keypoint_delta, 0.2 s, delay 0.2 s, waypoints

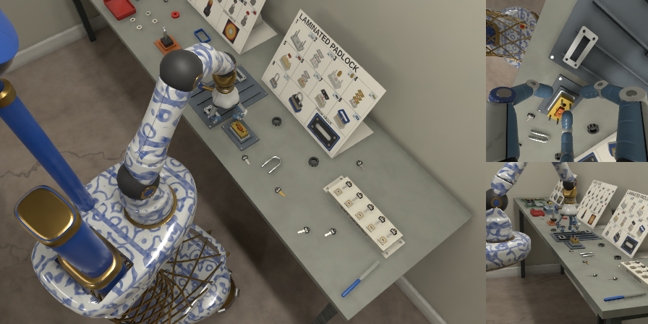R -61 1221 867, -1 100 -1, 78 1 62, 45, tips 0 -31 133, 26 15 133, -26 16 133. Base. Camera 1285, 0 87 49, 100 0 0

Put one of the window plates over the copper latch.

R459510530483501525517500472t500499501i500500499m499500500 B499500500
